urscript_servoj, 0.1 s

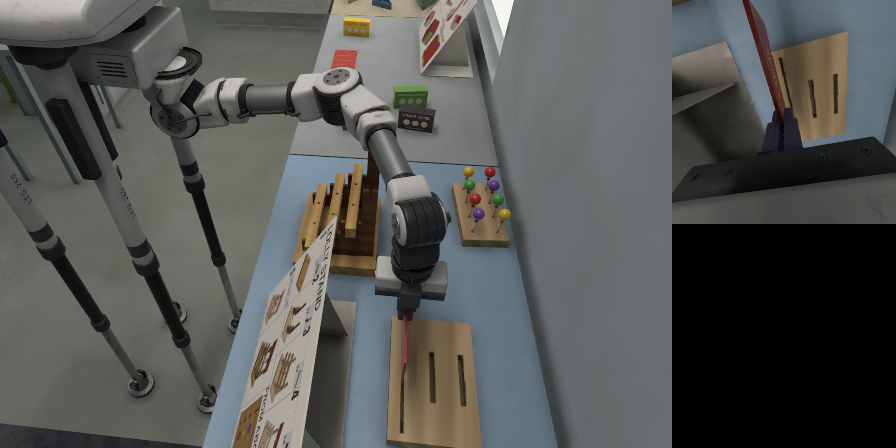R joints -3 102 95 71 78 89 19, 764 -339 161, 1 -1 -100, 100 6 1, 3. Torso joints 682. Base. Camera 733 -815 856, -13 69 -71, 98 18 -1
servoj([-0.0517, 1.7724, 1.6543, 1.2476, 1.3607, 1.5468, 0.3290])
rq_move(247)
set_torso([0.682])
set_base([0.000, 0.000, 0.0000])

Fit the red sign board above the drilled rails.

servoj([-0.1813, 1.8277, 1.6032, 1.3726, 1.3147, 1.5845, 0.3252])
rq_move(255)
set_base([0.000, 0.000, -0.0001])
